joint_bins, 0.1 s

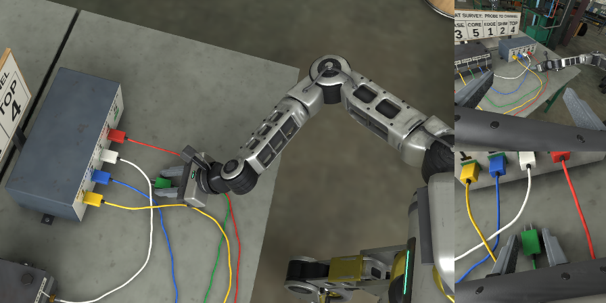R joints 70 39 -91 102 -157 62 79, 574 -141 17, 75 3 -66, 4 -100 0, 38. L joints 8 59 65 131 -56 93 1, 266 298 373, 63 -70 -33, -74 -67 1, 110. Torso joints 392. Camera 460 249 1108, -1 -42 -91, -97 -23 11

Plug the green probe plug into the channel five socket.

128 128 128 128 128 128 128 0 128 128 128 128 128 128 128 255 128
